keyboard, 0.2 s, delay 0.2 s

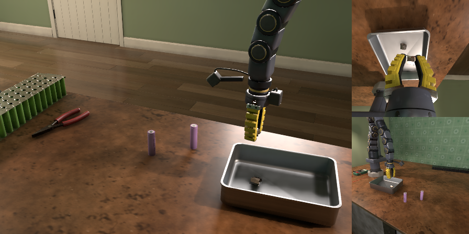R 165 365 660, 0 100 1, 46 0 89, 20. Camera 486, 0 45 89, 100 0 0

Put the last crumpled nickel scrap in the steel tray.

> d11 f34 s10 x3
